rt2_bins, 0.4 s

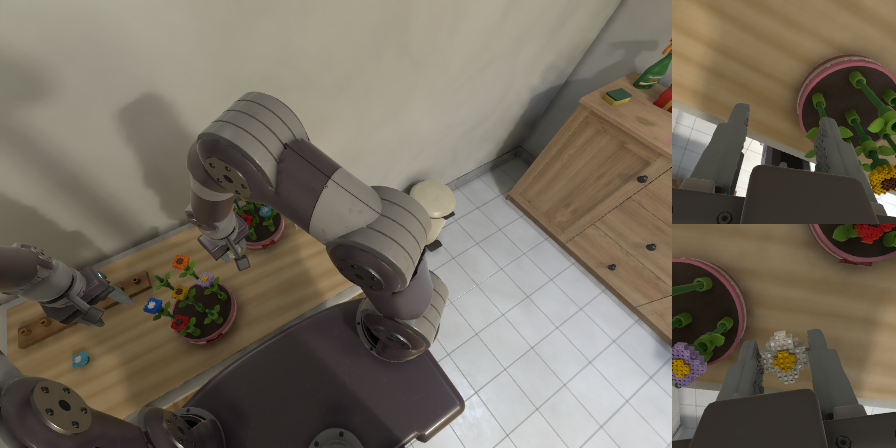R 416 13 216, 17 4 -98, 28 -96 1, 37. L 412 293 223, -1 -1 -100, 28 -96 1, 53. Base. Camera 1 -34 881, 45 -27 -85, -51 -86 0

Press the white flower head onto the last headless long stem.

0 135 172 177 129 128 104 255 137 195 89 128 127 161 110 128 128 128
